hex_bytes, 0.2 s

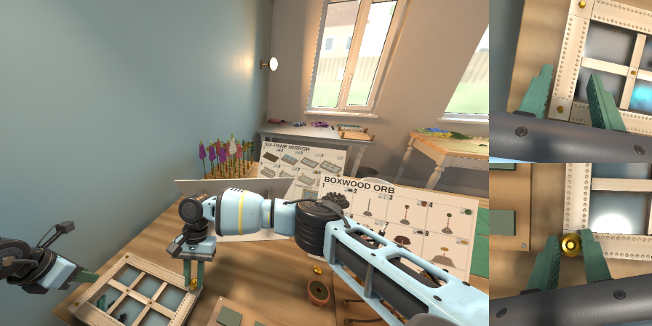R -142 504 279, -4 91 -41, -100 0 9, 24. L -434 483 283, 14 91 39, 94 0 -35, 38. Base. Head -24 26. Camera 568, 0 44 90, 100 0 0

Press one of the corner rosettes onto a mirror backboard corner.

7D080D86E80181C7FFFFF800800800800800800A80800800800800800
